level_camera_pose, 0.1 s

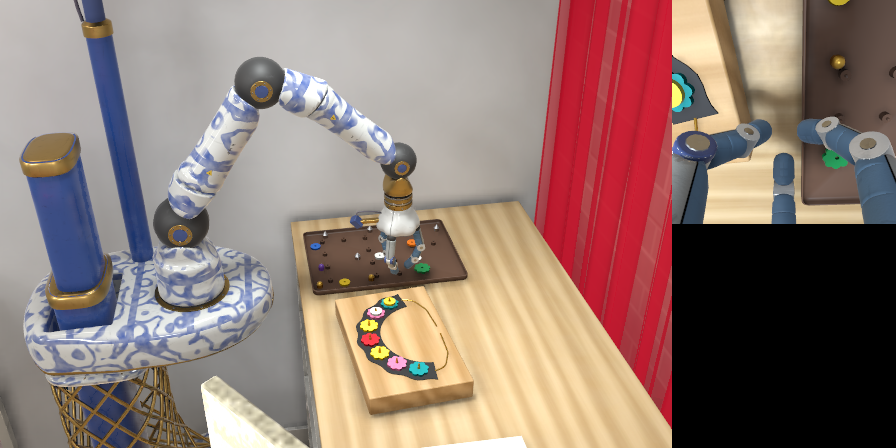R 103 948 1396, 0 100 0, 42 0 91, 25, tips 0 -20 147, 18 10 147, -18 10 147. Base. Camera 1871, -2 52 86, 100 4 0
R526737599500600500542500591025t500500500i500500500m500500500 B500500500

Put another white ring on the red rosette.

R530739610501600501542499591024i500500499m500501499
